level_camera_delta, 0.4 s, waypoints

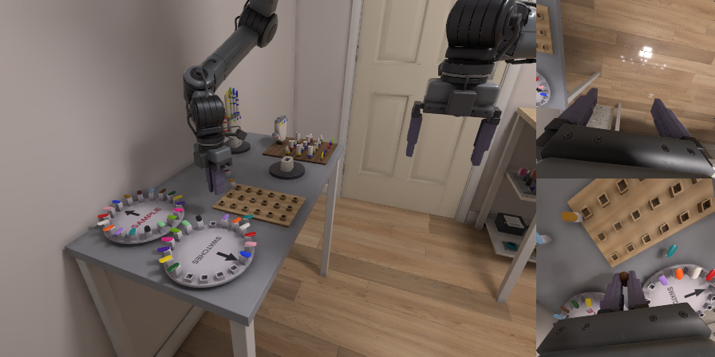R -146 393 688, 0 100 0, 73 0 -68, 13. L 308 212 488, 0 100 0, 92 0 -40, 94. Base. Camera 477, -1 47 88, 100 2 0

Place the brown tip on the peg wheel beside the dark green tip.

R495501432501581500487 L500500500 B500500500
